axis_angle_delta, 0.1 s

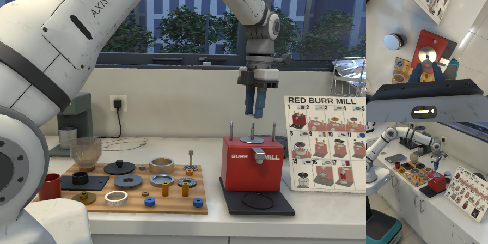R 621 281 1032, 0 4 -100, 3 -100 -4, 29. Base. Camera 154 -308 1158, 39 90 -21, 92 -39 2

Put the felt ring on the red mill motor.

position: 0.0 0.0 -1.0; gripper: 2.3
base: 0.0 0.0 0.0
